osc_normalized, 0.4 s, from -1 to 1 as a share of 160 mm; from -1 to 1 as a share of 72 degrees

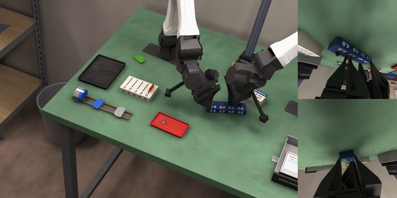R 245 -34 27, -35 62 -71, -87 -49 0, 40. L 199 37 35, -29 -57 -77, 89 -45 0, 9. Camera 1478 389 1204, -65 -35 -68, -52 85 6

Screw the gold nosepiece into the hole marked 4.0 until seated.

[0.000, 0.000, 0.000, 0.000, 0.000, 0.000, 0.21, 0.002, 0.003, 0.001, -0.001, 0.004, -0.402, 0.37]
